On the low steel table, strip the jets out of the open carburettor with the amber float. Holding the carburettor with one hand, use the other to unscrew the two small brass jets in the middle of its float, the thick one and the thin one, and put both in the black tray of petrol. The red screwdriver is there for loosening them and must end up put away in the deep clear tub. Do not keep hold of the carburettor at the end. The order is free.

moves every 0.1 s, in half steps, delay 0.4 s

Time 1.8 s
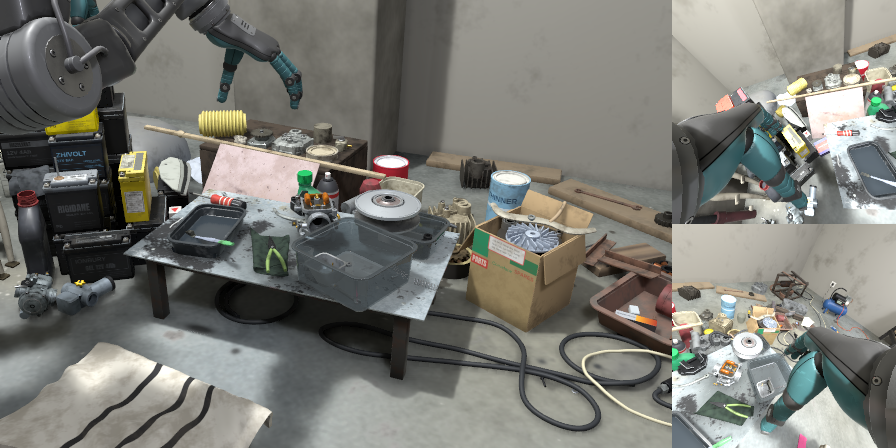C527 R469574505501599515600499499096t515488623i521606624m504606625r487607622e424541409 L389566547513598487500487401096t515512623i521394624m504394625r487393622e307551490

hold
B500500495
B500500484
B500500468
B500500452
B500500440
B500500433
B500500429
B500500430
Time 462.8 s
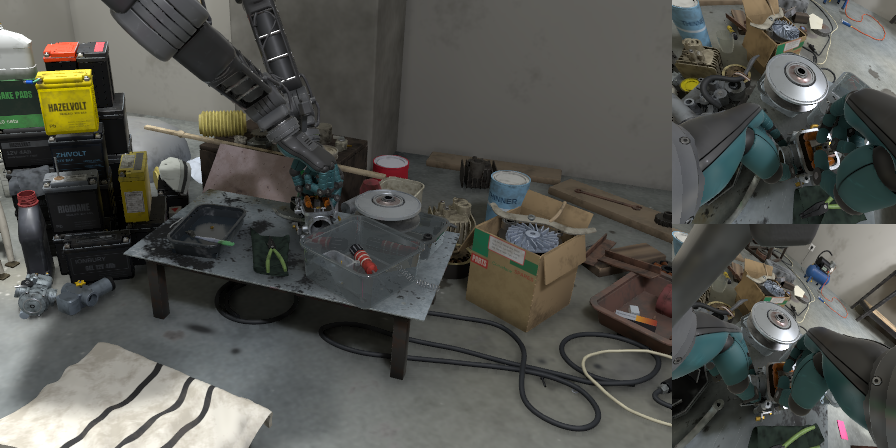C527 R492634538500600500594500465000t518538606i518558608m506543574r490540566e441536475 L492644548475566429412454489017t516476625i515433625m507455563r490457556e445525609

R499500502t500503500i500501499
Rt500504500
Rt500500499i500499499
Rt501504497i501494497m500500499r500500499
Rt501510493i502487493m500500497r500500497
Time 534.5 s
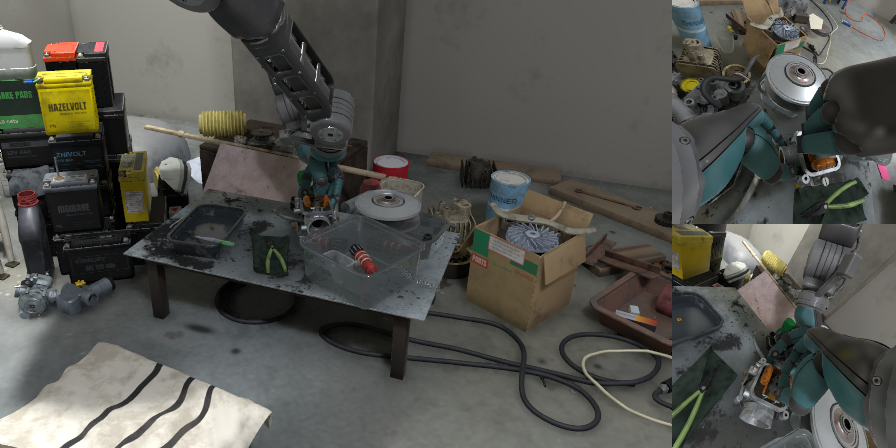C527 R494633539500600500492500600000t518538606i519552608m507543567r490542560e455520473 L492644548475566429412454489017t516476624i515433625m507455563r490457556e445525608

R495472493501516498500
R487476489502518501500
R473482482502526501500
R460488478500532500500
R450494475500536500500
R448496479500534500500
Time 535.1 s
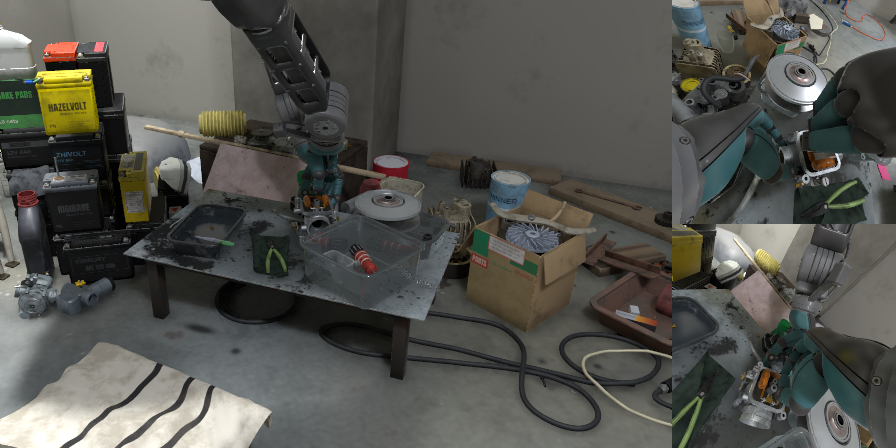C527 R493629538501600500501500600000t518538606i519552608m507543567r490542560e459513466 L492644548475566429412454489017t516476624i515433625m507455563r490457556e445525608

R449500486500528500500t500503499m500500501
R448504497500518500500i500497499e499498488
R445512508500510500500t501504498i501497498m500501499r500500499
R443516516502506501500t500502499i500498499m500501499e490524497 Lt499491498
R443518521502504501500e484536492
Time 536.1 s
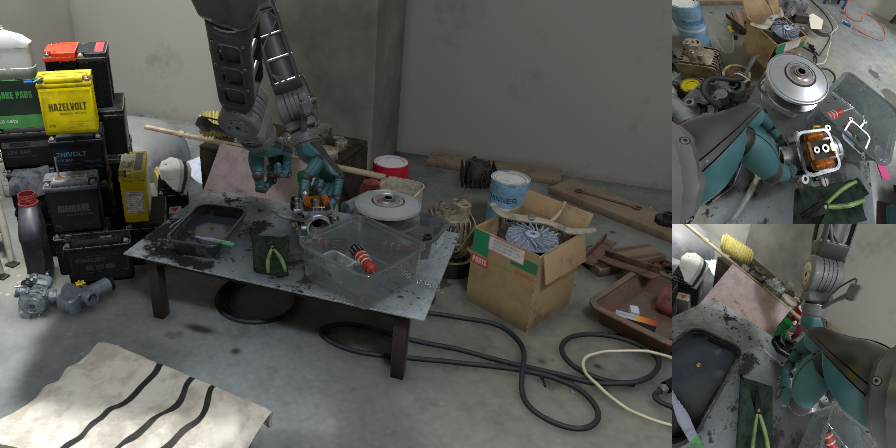C527 R466630535501600501538499593000t517538606i519552608m507544566r490542559e458513454 L492644548475566429412454489017t515476624i515433625m507455563r490457556e445525609

R446524520500504500500
R451528518500504500500
R464536514
R478540509
R488542505
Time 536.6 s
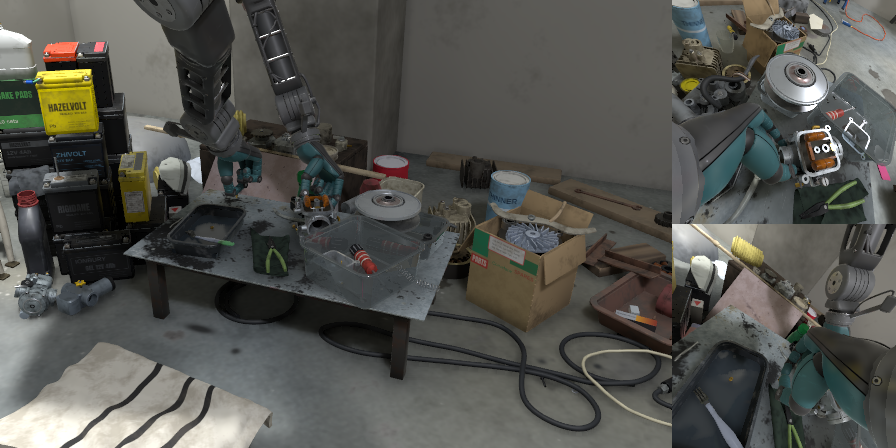C527 R451635540500600500541500591000t517538606i519552608m507544567r490542560e450525453 L492644548475566429412454489017t515476624i515433625m507455563r490457556e445525608

R496544503
R499544502e464536505
R499540502e460538500
R498532499e465530498
R500524500
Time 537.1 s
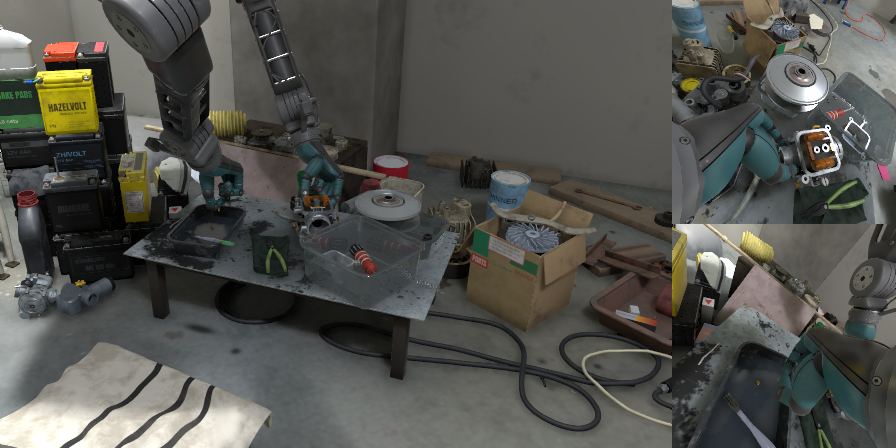C527 R444645542500600500543500590000t517538606i519552608m507544567r490542560e443534456 L492644548475566429412454489017t515476624i515433625m507455563r490457556e445525608

R502518501
R501516503
hold
R499504502
hold
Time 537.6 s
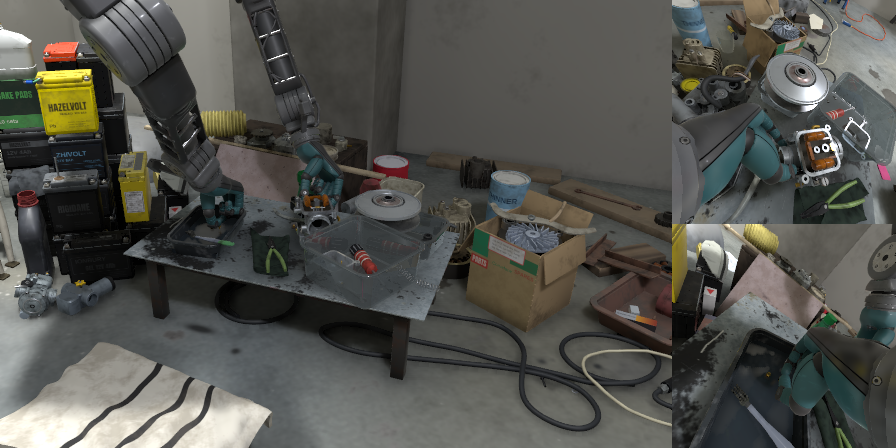C527 R444654542500600500543500591000t517538606i519552608m507544567r490542560e436541457 L492644548475566429412454489017t515476624i515433625m507455563r490457556e445525608

hold
hold
R497500501
R496502503
R496502503t500501500i500499500
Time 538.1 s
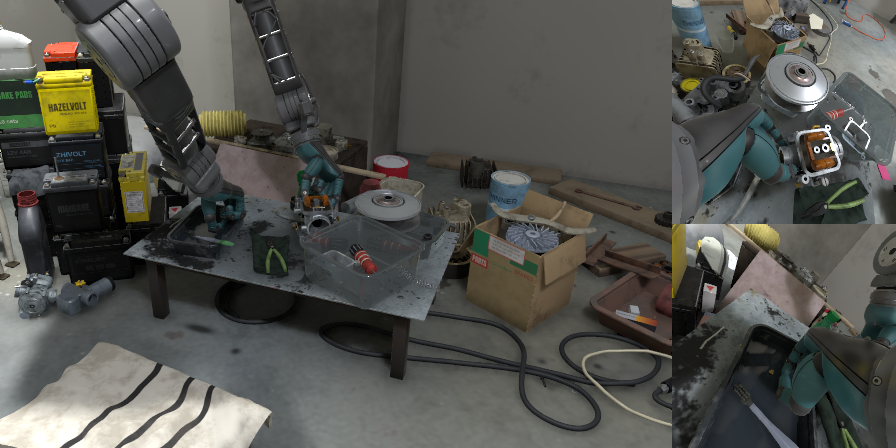C527 R444655542500600500543500591000t517538606i519552608m507544567r490542560e435542457 L492644548475566429412454489017t515476624i515433625m507455563r490457556e445525608

Rt500499500i500501500
Rt500496500i500503500
Rt500494500i499506500
Ri499509500m500500502r500500502
Rm500499504r500498504
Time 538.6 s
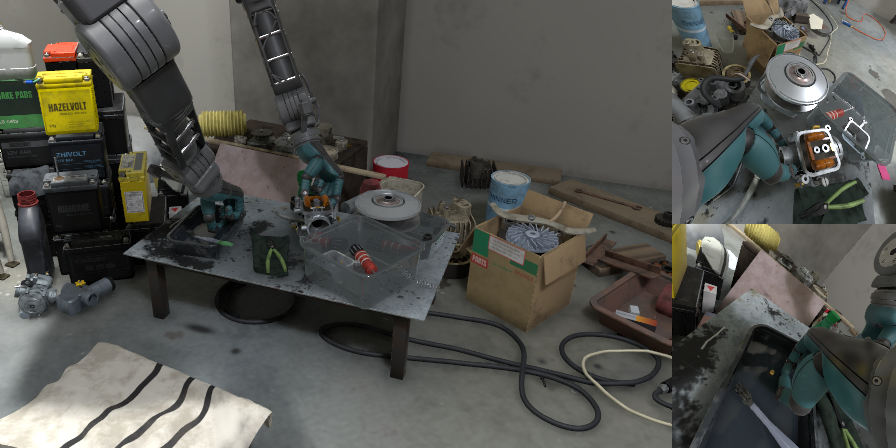C527 R444656542500600500543500590000t517538606i519552608m507544567r490542560e434542458 L492644548475566429412454489017t515476624i515433625m507455563r490457556e445525608

Rm499499505r500498505
Rm499500504r500498505
Rr500500504
Rm500500502r500500504
Rr499501502
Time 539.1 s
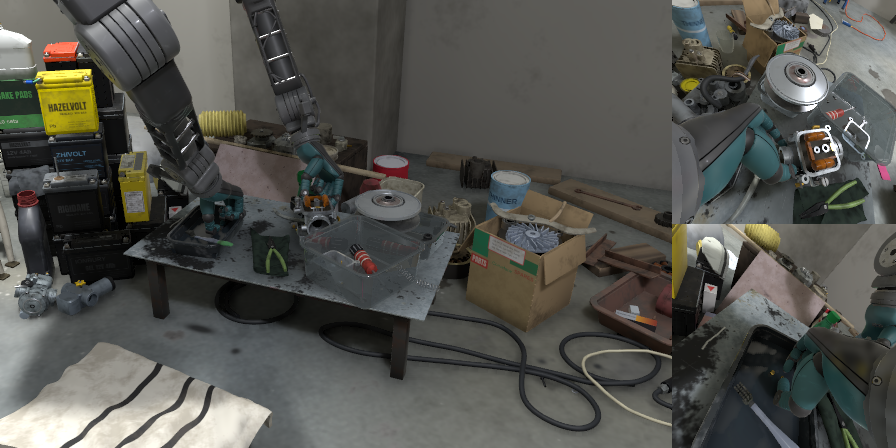C527 R444656542500600500543500590005t517532606i518561608m507543570r490541563e434542457 L492644548475566429412454489017t515476624i515433625m507455563r490457556e445525608

hold
hold
R498484504 Lt500495499i500504499
R496464503 Lt500499500i500501500
R496454503r501500499 Lt500502500i500498500
R497452501r501500498 Lt500504500i500496500
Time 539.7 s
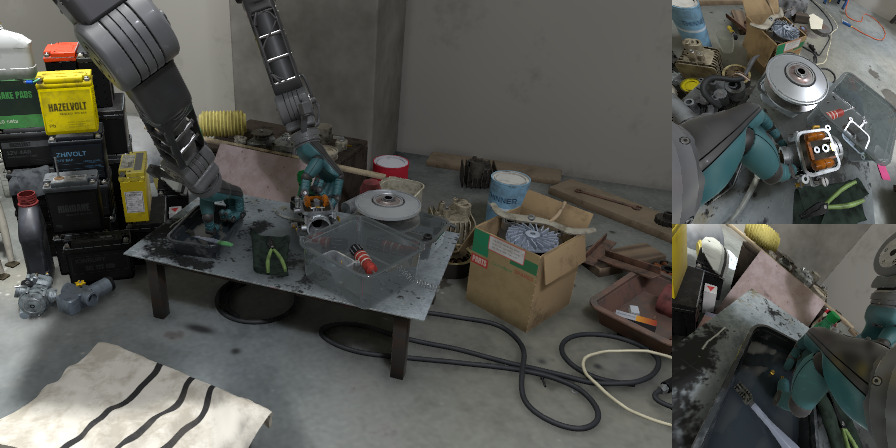C527 R444655542501600500543500590006t517532606i518562608m506543574r489540568e434542457 L492644548475566429412454489017t515476624i515433625m507455563r490457556e445525608

R496452500 Lt500505500i500493500m500501503r500501502
R492452498 L499500502m500501506r500501505
R487448494e523472476 L498500513t500502500m500502507r500503506
R481444488e520472472 L497500525m499501507r500502506
R478444485e516472468 L495498533m499500505r500501505
